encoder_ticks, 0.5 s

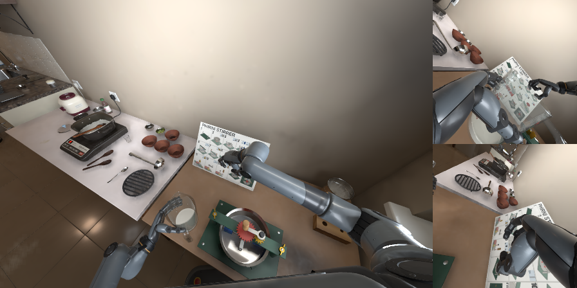R joints 21 45 -44 113 37 -57 16, 530 -97 208, 0 1 -100, 77 64 1, 15, tips 17 25 107, 26 69 109, 6 44 75, -13 40 67. L joints -36 17 -4 107 124 -44 -27, 349 128 163, 24 -97 -4, -97 -24 1, 96, tips 17 15 121, 30 -113 119, 6 -110 124, -18 -105 122. Torso joints 807. Base. Head -4 46. Camera 131 -6 803, 69 -5 -72, -7 -100 0
2285,2558,1542,3339,2464,1404,2235,15,17,25,107,26,69,109,6,44,75,-13,40,67,1634,2237,2002,3262,3454,1543,1737,96,17,15,121,30,-113,119,6,-110,124,-18,-105,122,807,0,0,2048,2001,2571

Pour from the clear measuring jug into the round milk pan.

2284,2559,1543,3338,2465,1406,2234,15,17,24,107,25,69,109,6,44,75,-13,40,67,1731,2112,2068,3123,3525,1663,1615,95,17,-5,125,32,-98,124,5,-95,126,-20,-98,124,808,0,0,2048,2000,2571
